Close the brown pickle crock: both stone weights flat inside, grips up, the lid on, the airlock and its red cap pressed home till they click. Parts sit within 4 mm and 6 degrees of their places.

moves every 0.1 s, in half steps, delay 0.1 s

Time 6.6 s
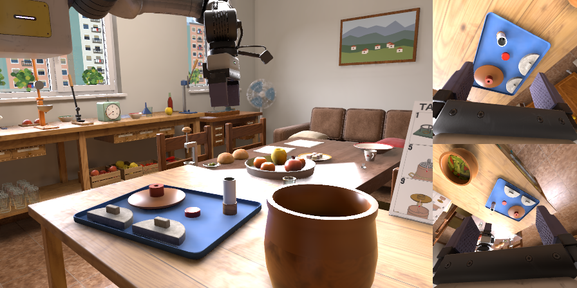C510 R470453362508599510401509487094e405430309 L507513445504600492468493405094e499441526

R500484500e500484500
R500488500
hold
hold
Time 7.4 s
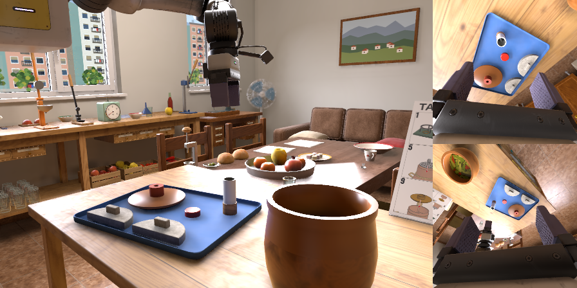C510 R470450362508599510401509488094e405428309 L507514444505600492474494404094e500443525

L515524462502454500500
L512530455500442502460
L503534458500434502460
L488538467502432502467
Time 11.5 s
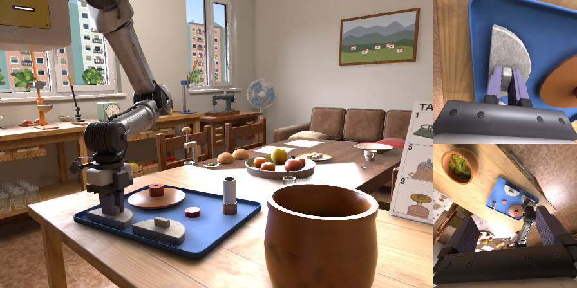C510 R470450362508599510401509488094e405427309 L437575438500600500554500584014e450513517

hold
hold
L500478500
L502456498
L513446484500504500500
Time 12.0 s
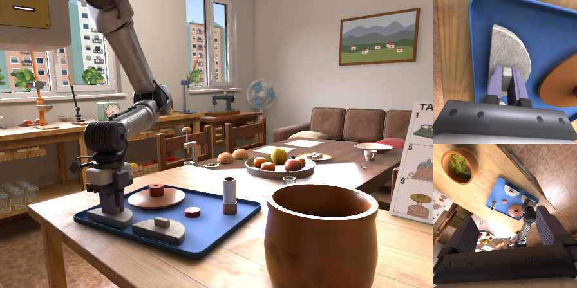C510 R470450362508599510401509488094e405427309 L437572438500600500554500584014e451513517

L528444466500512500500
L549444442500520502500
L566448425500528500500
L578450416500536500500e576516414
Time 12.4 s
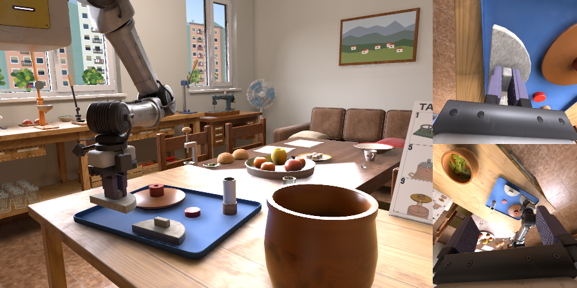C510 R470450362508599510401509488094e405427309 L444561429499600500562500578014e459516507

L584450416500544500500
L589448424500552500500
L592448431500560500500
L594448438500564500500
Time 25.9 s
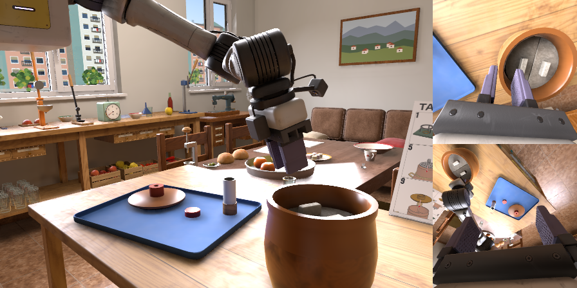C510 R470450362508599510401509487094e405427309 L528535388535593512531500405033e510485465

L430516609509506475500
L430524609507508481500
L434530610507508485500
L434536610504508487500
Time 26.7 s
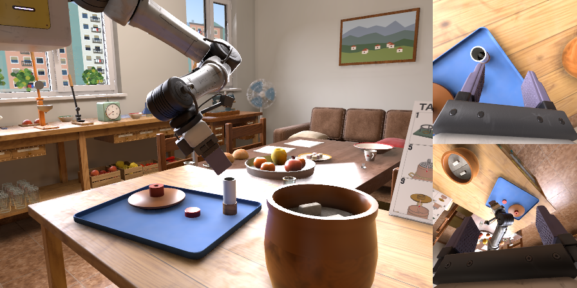C510 R470450362508599510401509488094e405427309 L499548434557582512520500402062e503484500

L416538595
L409532589502504500500
L405530587
L404528582500502498500e468516531
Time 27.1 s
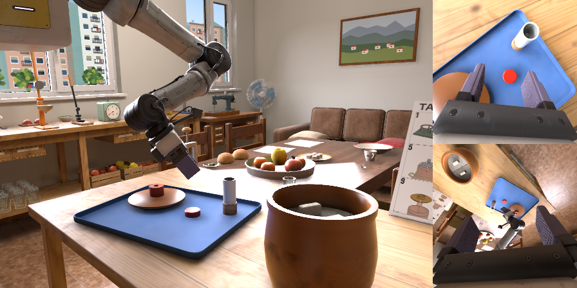C510 R470450362508599510401509488094e405427309 L480555454558581511517500402062e496485511

L412526574e469518525
L426524564500502500500e470516519
L447522547
L468518531
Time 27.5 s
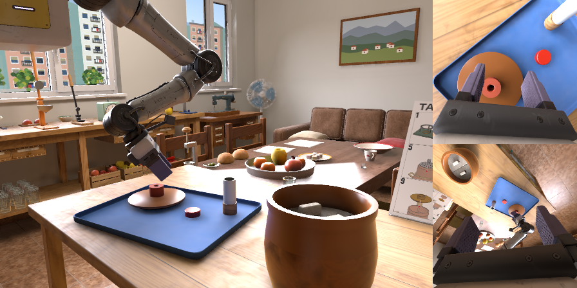C510 R470450362508599510401509488094e405427309 L464560468558581509516500401062e490488515

L485510514
hold
L500500500
hold
L500504500
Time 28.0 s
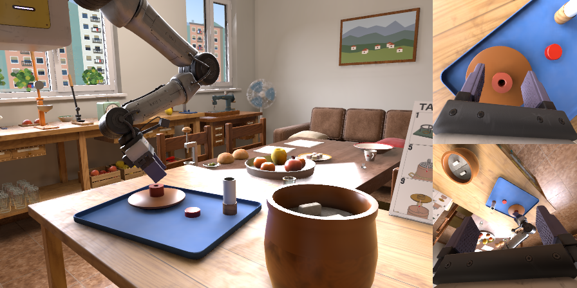C510 R470450362508599510401509488094e405427309 L462561469558581510516500401062e489489516

L500520500
L500536498
L500544498
L500542500500500500460
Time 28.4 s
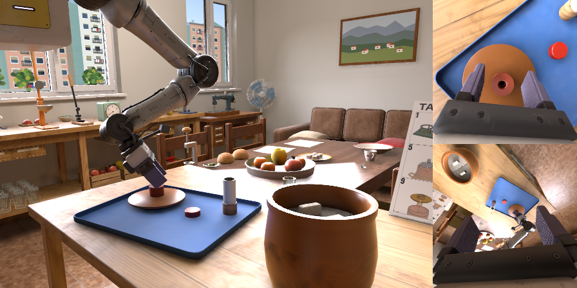C510 R470450362508599510401509488094e405427309 L462568469558581510516500401062e487492514

L500528500500500500460
L500512500500500500460
hold
hold
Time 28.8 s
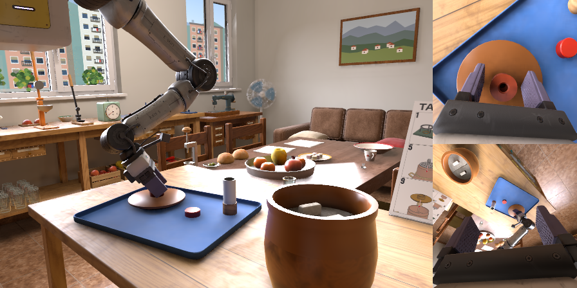C510 R470450362508599510401509488094e405427309 L462572469558581510516500401054e486494514

L500500500500500500460
L500500500500500500460
L500500500500500500490
L500500500500500500490
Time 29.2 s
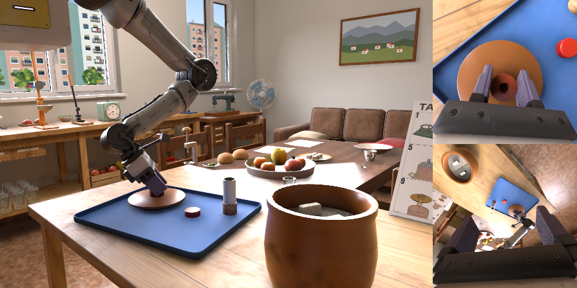C510 R470450362508599510401509488094e405427309 L462572469558581510516500401039e486494514

L500500500500500500490
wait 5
L500482500
L500464500
L500446500
L500436500
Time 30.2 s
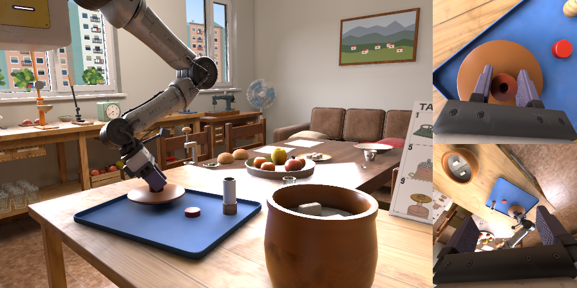C510 R470450362508599510401509488094e405427309 L462565469558581510516500401039e488491515

L500432500
L505436497
L521448487500502500500
L539458475500504500500
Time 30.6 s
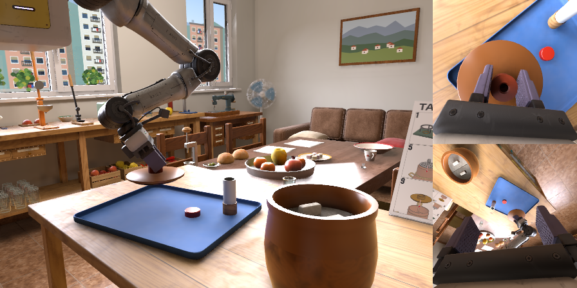C510 R470450362508599510401509488094e405427309 L463552468558581509516500401039e490485518

L566464459500506500500
L589468447500506500500
L603470437500508500500
L606470432498512498500e538458480
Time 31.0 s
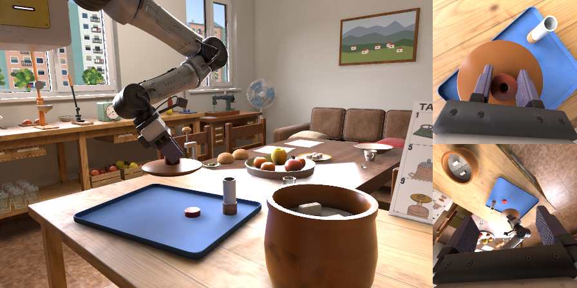C510 R470450362508599510401509488094e405427309 L480546458558581507511501401039e497477516

L604472427498514498500
L603472427500514500500
L599468422500516500500
L594464417498520500500
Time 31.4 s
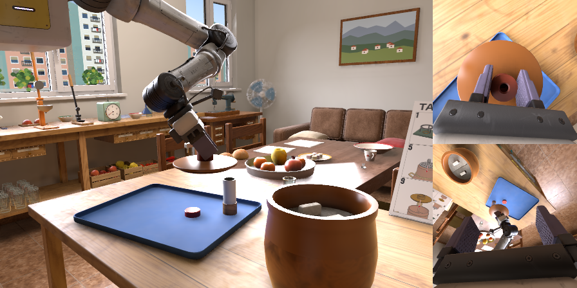C510 R470450362508599510401509488094e405427309 L502540442559581501500501400039e504470511

L584460407498528500500
L575456400500534500500
L562454393500542498500
L551456387498548498500
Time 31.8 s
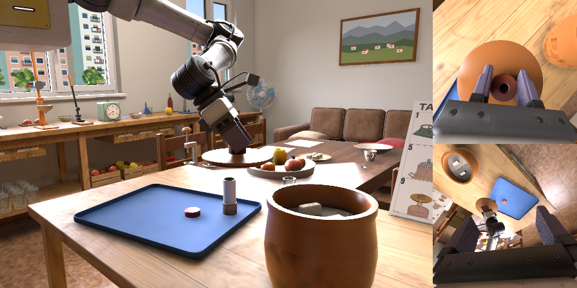C510 R470450362508599510401509488094e405427309 L519532421557581486476501403039e508469503

L542458381498550500500
L536462376500552500500
L530470377500554500500e525498429
L525480381500552500500
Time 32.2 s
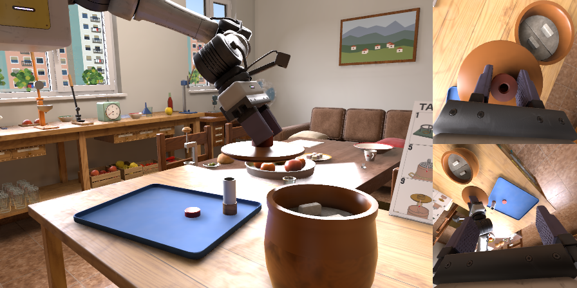C510 R470450362508599510401509488094e405427309 L527525395548581466441500419039e514470490

L523492394500544500500
L523506409500536500500
L519514438500522500500
L515516464500510500500
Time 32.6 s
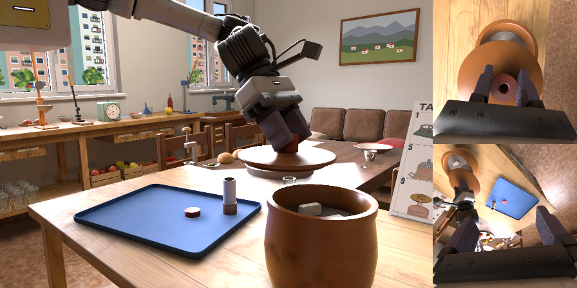C510 R470450362508599510401509488094e405427309 L532525376537581454422500437039e516471477

L509512485
hold
hold
hold
L507498493
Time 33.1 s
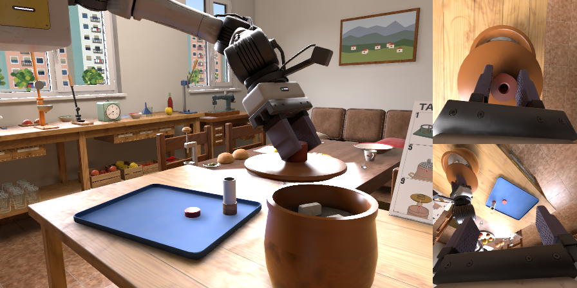C510 R470450362508599510401509487094e405427309 L533527374537581454422500438039e516472475

L515502482
L526508466
L532514459
L529522463
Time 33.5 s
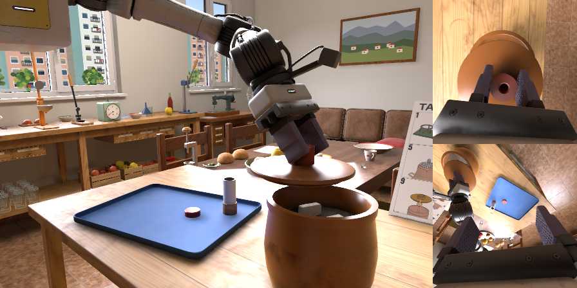C510 R470450362508599510401509488094e405427309 L537529369536581454422500438039e516473469

L521528475
L510528490
L502522498
L500520502
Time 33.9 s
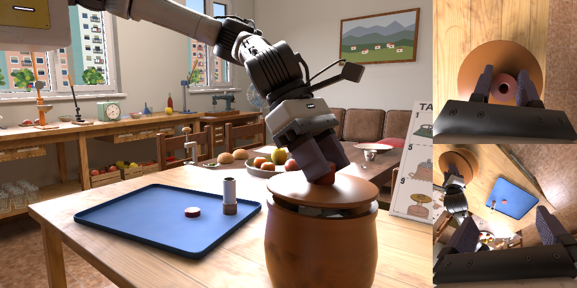C510 R470450362508599510401509488094e405427309 L541535364537581454422500438039e515476464

L498516500
L500508500
hold
hold
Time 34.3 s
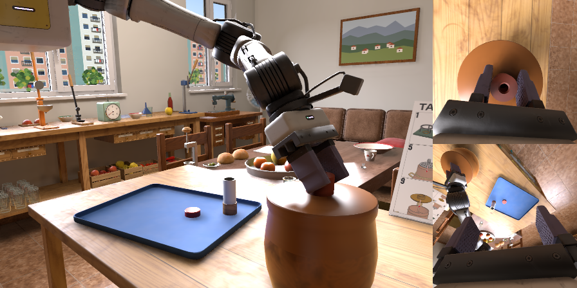C510 R470450362508599510401509488094e405427309 L541537364537581454422500438039e515477464

L502504500500500500515
L502502500
hold
hold
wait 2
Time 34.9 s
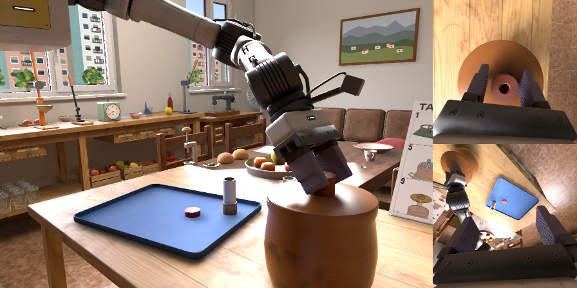C510 R470450362508599510401509488094e405427309 L541538364537581454422500438054e515477464

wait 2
L498492500
L498482500
L500468500
L499458504
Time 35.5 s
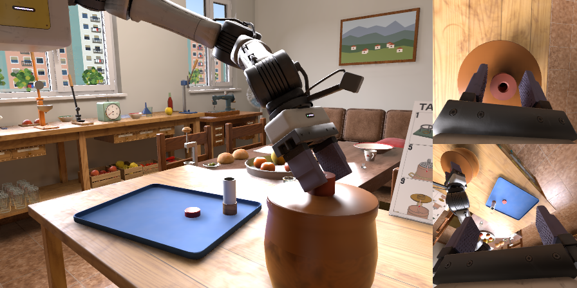C510 R470450362508599510401509488094e405427309 L541535364537581454422500438054e515475464

L495452517498498498500
L487454540496494497500
L473470572496490497500
L462494599496488497500
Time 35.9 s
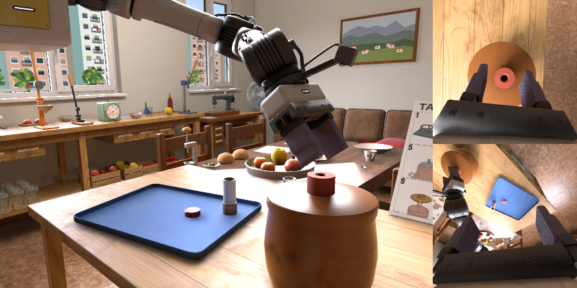C510 R470450362508599510401509488094e405427309 L539525370539579453423500436054e516471474

L455518616498486498500
L454530618498486498500
L454538618498486500500
L454542618500486500500
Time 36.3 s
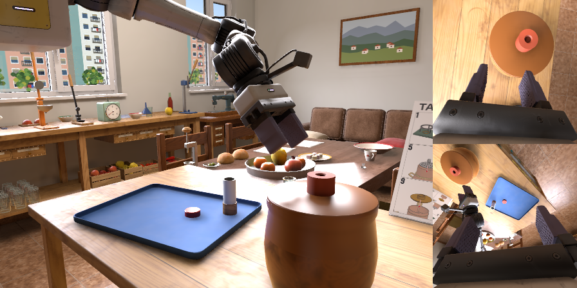C510 R470450362508599510401509488094e405427309 L529529394545578456430500428054e512470495

L455546616500486500500
L455550614500488500500
L455554614500488500500
L458556610500488500500
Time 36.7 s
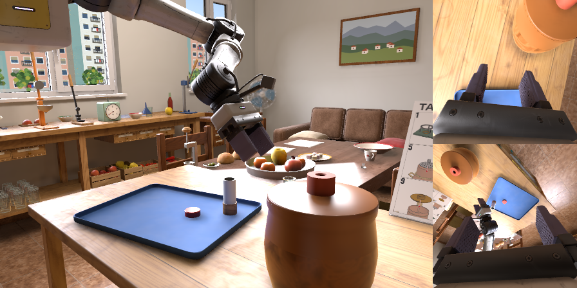C510 R470450362508599510401509488094e405427309 L519539419549578461438500422054e505466511

L462554599500490500500
L467548583500492500500
L477538559500494500500
L485528536
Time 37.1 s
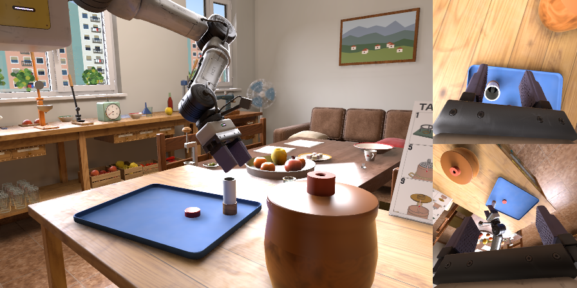C510 R470450362508599510401509488094e405427309 L512550439552577464443500418054e501463519

L493514517
hold
L502500500
hold
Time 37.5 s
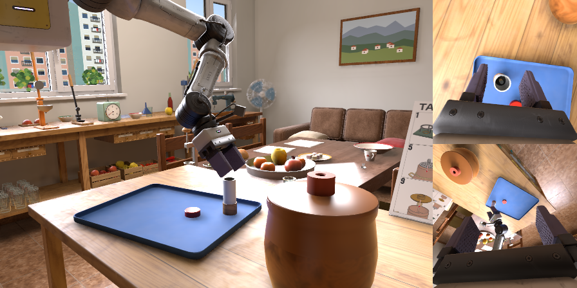C510 R470450362508599510401509488094e405427309 L510552442552577464444500417054e500463519

hold
hold
L500514500
L500532500
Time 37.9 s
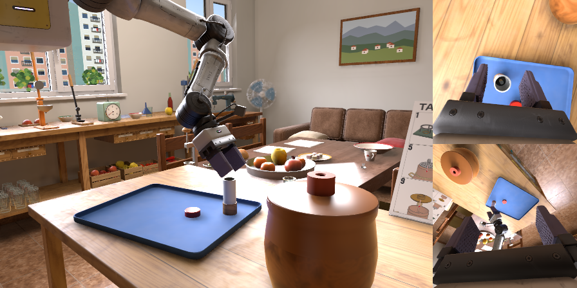C510 R470450362508599510401509488094e405427309 L511553442553577465444500417054e500464519

L498552500
L500562500
L500554498
L500538500500500500460
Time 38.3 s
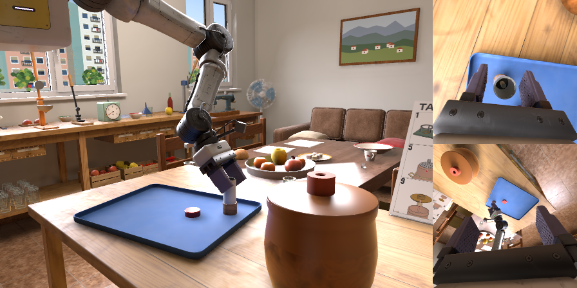C510 R470450362508599510401509488094e405427309 L511565442552577464444500417054e500472516

L500522500500500500460
L500510500500500500460
hold
L500500500
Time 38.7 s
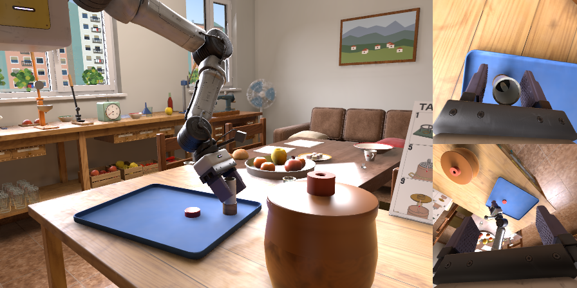C510 R470450362508599510401509487094e405427309 L511568442552577464444500417044e499474515

L500500500500500500460
L500500500500500500465
hold
hold
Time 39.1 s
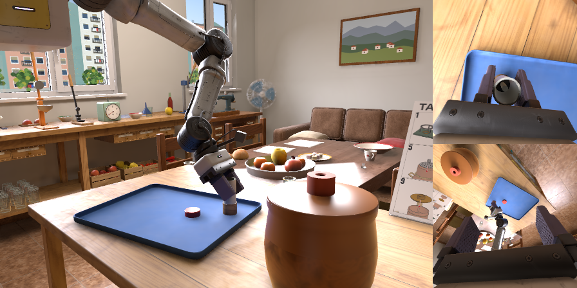C510 R470450362508599510401509487094e405427309 L510568442552577464444500417031e499474515

L500488500
L500476500
L500462500
L503450496
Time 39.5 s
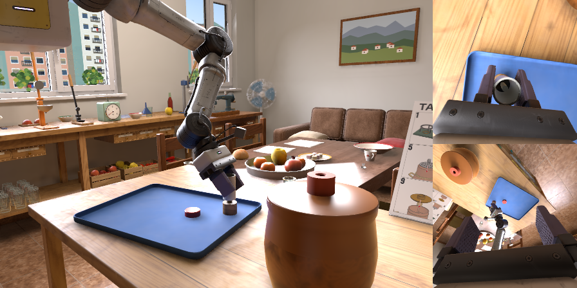C510 R470450362508599510401509488094e405427309 L510563442552577464444500417031e500471517

L507436481500502500500
L517428460500504500500
L526422432500508500500e521476483
L535420409500512500500
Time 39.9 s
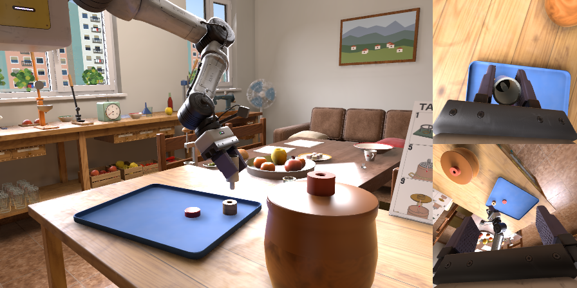C510 R470450362508599510401509488094e405427309 L514548434551577463441500419031e502465516

L541422396500512500500
L541428394500512500500
L542434390500514500500
L544438388500514500500
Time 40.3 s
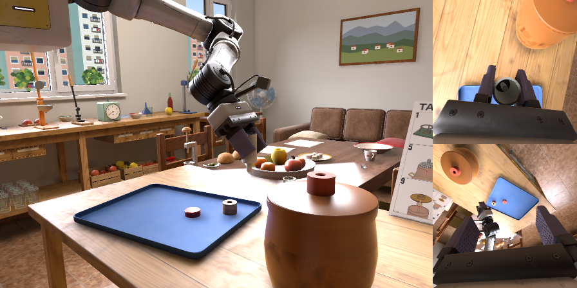C510 R470450362508599510401509488094e405427309 L522533412547578458434500425031e508466506

L545440386498514500500
L545446386498514500500
L545454384500512500500
L546462382500512498500
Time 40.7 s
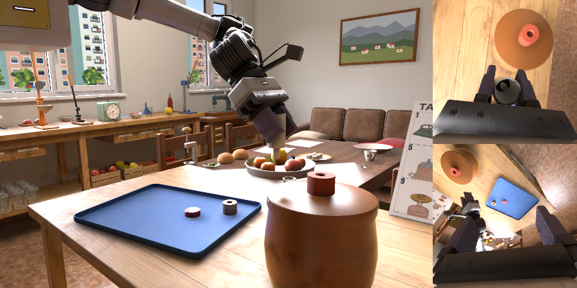C510 R470450362508599510401509487094e405427309 L532521387543578454427500432031e515469488

L542476390500512498500
L538492403500510500500
L526508434500506500500
L515518462
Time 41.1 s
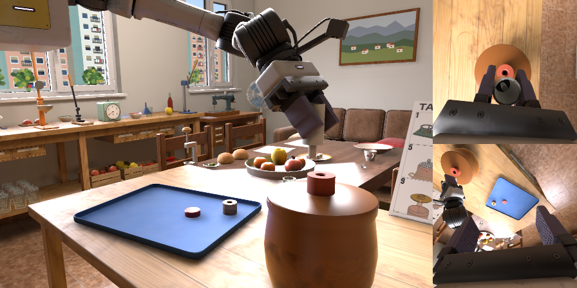C510 R470450362508599510401509487094e405427309 L540519366540578451422500437031e517470470

L506518487
hold
L500502500
hold
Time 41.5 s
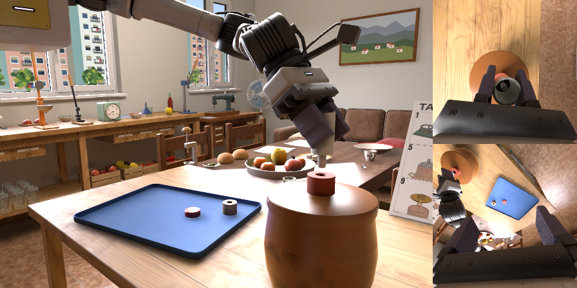C510 R470450362508599510401509487094e405427309 L541521364540577451422500437031e517472468

L500502500
L500512500
L498524500
L498532500
L500536502
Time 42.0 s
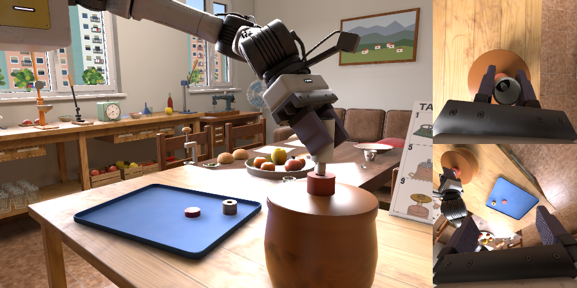C510 R470450362508599510401509488094e405427309 L541525364540577451422500437031e516473467

L500536502
L500534500
L500532500
L500540502
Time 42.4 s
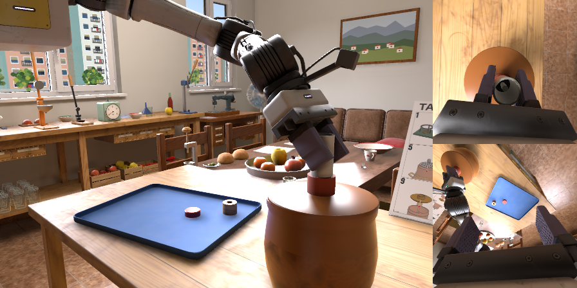C510 R470450362508599510401509487094e405427309 L541529364540577450422500437031e515475467

L498542502
hold
hold
L498528502502500500500
L498514502
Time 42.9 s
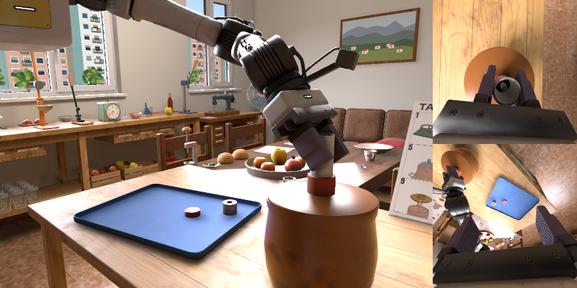C510 R470450362508599510401509487094e405428309 L541529364540577450422500438031e515475467

L498500502
L498488500
L500486500
hold
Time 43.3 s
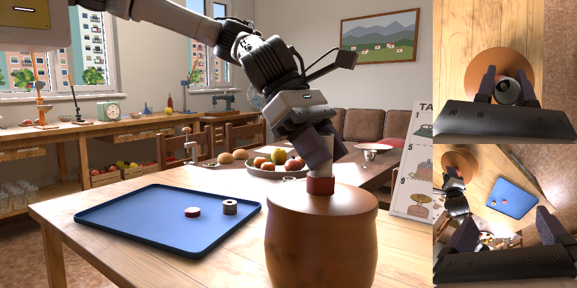C510 R470450362508599510401509488094e405427309 L540528365540577451422500437031e516475467

hold
hold
L500504500
L500512500
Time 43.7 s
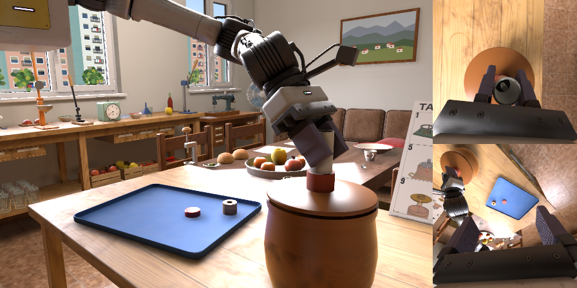C510 R470450362508599510401509488094e405427309 L541528365540577451422500438031e516475467

L500510500
L500504500500500500515
hold
hold
hold
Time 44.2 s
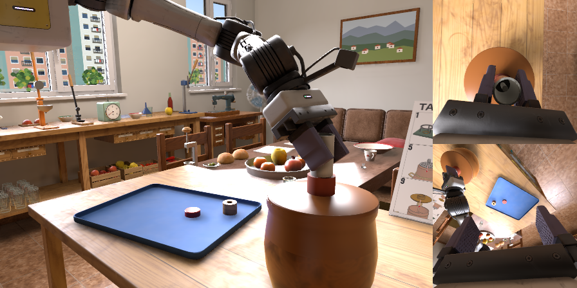C510 R470450362508599510401509487094e405427309 L541529364540577450422500438031e515475467

hold
hold
hold
hold
L498484500
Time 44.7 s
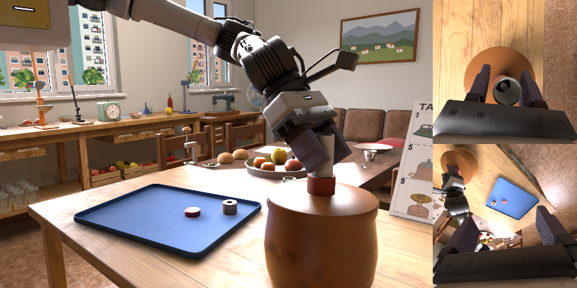C510 R470450362508599510401509488094e405427309 L541529364540577450422500437046e515475467

L498464500
L502436500
L502418502
L494420511
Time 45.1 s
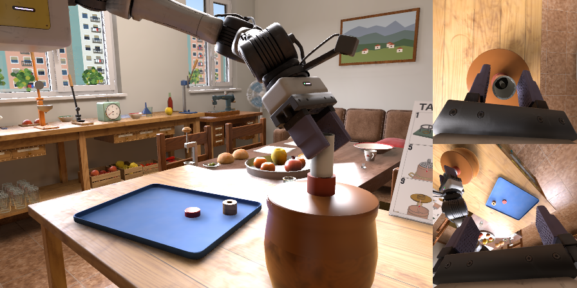C510 R470450362508599510401509488094e405427309 L541520364540577450422500438046e517470468

L481436525500498500514
L467466549500496500500
L451494568500494500500
L440524587502494500500
